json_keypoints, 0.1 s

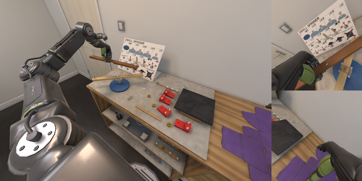R 539 -286 208, 0 0 -100, 99 15 0, 96, tips 15 -12 123, 21 106 124, 4 106 125, -13 107 122, -28 104 102. L 489 586 222, -1 -2 -100, -98 -22 1, 25, tips 16 -26 125, 22 -65 126, 5 -65 125, -12 -65 122, -28 -61 109. Base. Head 35 44. Camera 89 49 514, 59 42 -69, 58 -81 0
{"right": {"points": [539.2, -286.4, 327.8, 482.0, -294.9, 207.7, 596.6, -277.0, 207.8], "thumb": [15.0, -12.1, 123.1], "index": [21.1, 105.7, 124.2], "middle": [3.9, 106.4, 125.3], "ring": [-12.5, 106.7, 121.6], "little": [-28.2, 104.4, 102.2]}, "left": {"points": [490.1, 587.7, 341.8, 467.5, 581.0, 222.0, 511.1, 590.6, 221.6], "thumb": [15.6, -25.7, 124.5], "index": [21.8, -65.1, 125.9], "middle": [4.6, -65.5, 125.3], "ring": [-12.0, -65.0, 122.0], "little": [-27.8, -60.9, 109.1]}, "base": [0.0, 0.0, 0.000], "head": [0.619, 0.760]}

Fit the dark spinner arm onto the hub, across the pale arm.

{"right": {"points": [539.1, -286.7, 327.8, 481.8, -295.0, 207.8, 596.4, -277.1, 207.9], "thumb": [14.9, -12.0, 123.1], "index": [21.1, 105.6, 124.2], "middle": [3.9, 106.3, 125.3], "ring": [-12.6, 106.7, 121.6], "little": [-28.2, 104.3, 102.2]}, "left": {"points": [497.5, 573.8, 336.2, 481.6, 571.7, 216.4, 511.3, 571.6, 216.1], "thumb": [15.8, -49.4, 117.5], "index": [20.9, -51.0, 121.6], "middle": [4.7, -60.3, 123.8], "ring": [-12.1, -61.2, 121.0], "little": [-27.8, -61.5, 109.1]}, "base": [0.1, 0.1, 0.000]}
